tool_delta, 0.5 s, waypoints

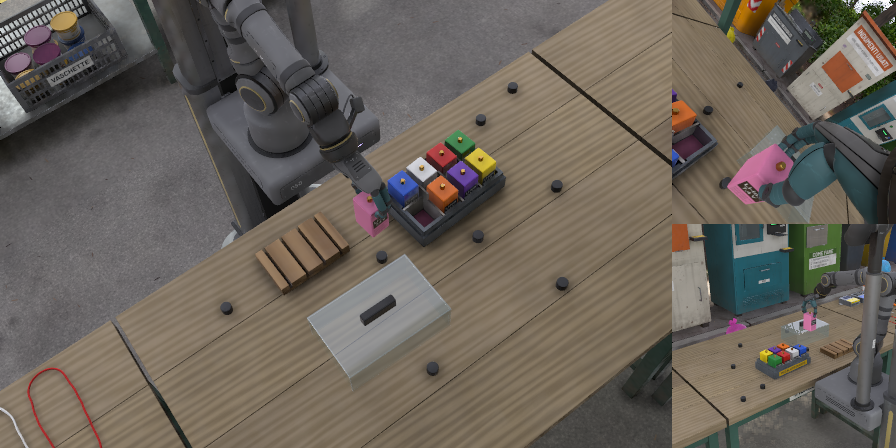R -50 1083 695, 0 100 -1, 63 0 -78, 45, tips 13 10 104, 20 67 105, 6 68 105. Base. Camera 1285, -9 85 51, 99 10 0

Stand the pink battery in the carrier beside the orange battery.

R616510528500501502485t501514498i499493499m500493499 B500500500
